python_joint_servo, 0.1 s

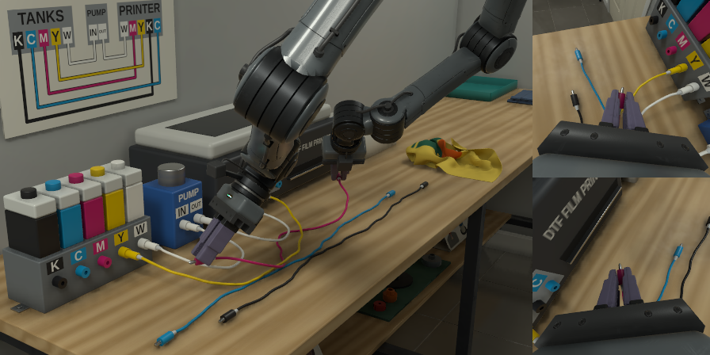R joints 21 31 -75 85 41 -83 -97, 444 -263 79, 38 -52 -76, -80 -59 0, 12. L joints 21 38 -71 92 -4 -88 -51, 405 288 80, 32 56 -76, 87 -49 0, 12. Torso joints 707. Base. Camera -313 1140 570, 54 -79 -30, -82 -57 0
right.servo_j([0.368, 0.535, -1.303, 1.482, 0.712, -1.441, -1.693])
right.gripper.move(0.012)
left.servo_j([0.372, 0.664, -1.245, 1.612, -0.064, -1.543, -0.884])
left.gripper.move(0.012)
torso.move(0.707)
base.move(0.000, 0.000, 0.000)

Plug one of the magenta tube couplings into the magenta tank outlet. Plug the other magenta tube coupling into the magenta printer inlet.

right.servo_j([0.393, 0.513, -1.358, 1.488, 0.701, -1.384, -1.756])
right.gripper.move(0.000)
left.servo_j([0.438, 0.736, -1.331, 1.631, -0.098, -1.420, -0.919])
left.gripper.move(0.000)
